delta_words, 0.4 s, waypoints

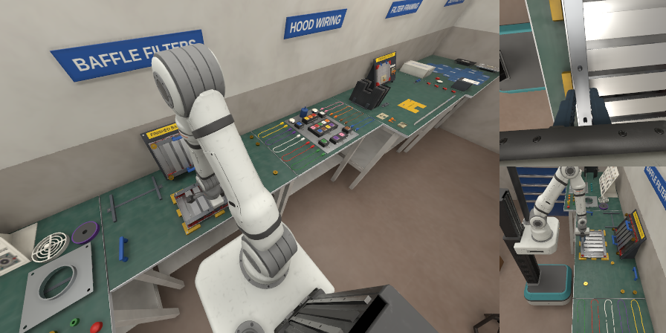R -156 715 357, -3 100 3, -55 -4 83, 19. Base. Camera 769, 0 77 64, 100 0 0

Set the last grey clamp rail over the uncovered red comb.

R down 10 close 19
